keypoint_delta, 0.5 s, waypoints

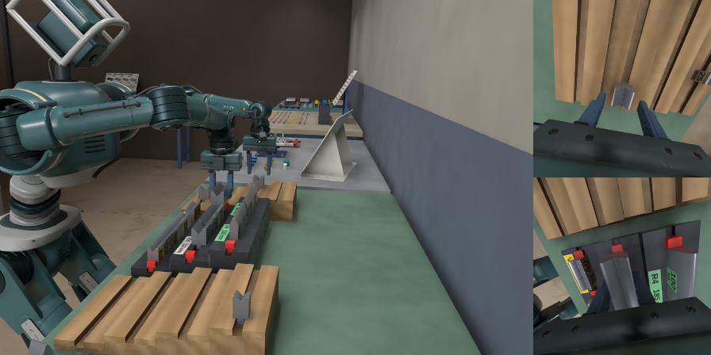R -120 364 1263, 0 100 0, 99 0 -11, 36. L -17 360 1542, 0 100 0, -99 0 11, 56. Base. Camera 470, 1 24 97, 100 -3 0

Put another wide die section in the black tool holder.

R500511493511499498491499499 L499530500500499499501499500 B500500500
